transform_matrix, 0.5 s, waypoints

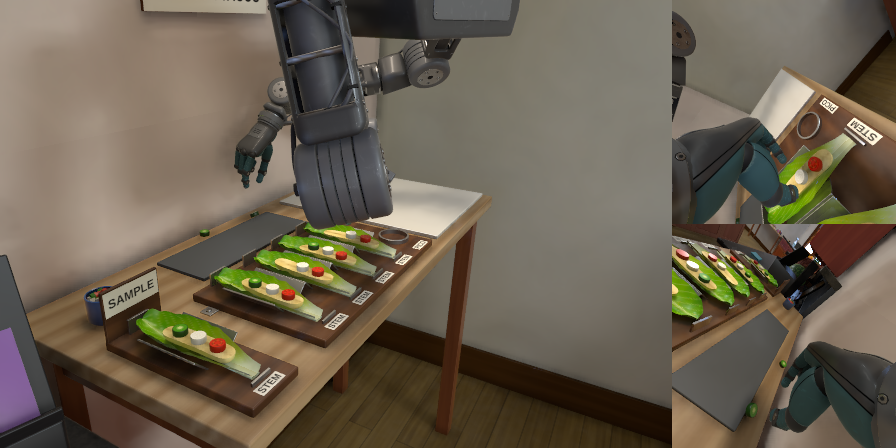R 496 -104 99, 18 3 -98, -14 99 1, 20, tips 15 22 124, 15 72 125, 6 43 74, -10 40 66. L 174 -90 93, 34 5 -94, -15 99 0, 21, tips 15 -22 125, 15 -72 126, 6 -43 74, -10 -40 66. Base. Camera -430 745 479, 57 -73 -37, -78 -62 2
right matrix: -0.973 -0.143 0.180 0.496 -0.140 0.990 0.033 -0.104 -0.183 0.007 -0.983 0.099; gripper: 0.020; thumb: 0.015 0.022 0.124; index: 0.015 0.072 0.125; middle: 0.006 0.043 0.074; ring: -0.010 0.040 0.066
left matrix: -0.930 -0.148 0.336 0.174 -0.140 0.989 0.048 -0.090 -0.339 -0.002 -0.941 0.093; gripper: 0.021; thumb: 0.015 -0.022 0.125; index: 0.015 -0.072 0.126; middle: 0.006 -0.043 0.074; ring: -0.010 -0.040 0.066
base: 0.000 0.000 0.000

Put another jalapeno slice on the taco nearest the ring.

right matrix: -0.973 -0.143 0.180 0.496 -0.140 0.990 0.033 -0.104 -0.182 0.007 -0.983 0.099; thumb: 0.014 0.022 0.124; middle: 0.006 0.043 0.075; ring: -0.010 0.040 0.067
left matrix: -0.930 -0.149 0.336 0.362 -0.140 0.989 0.050 -0.011 -0.340 -0.001 -0.941 0.095; index: 0.015 -0.073 0.126
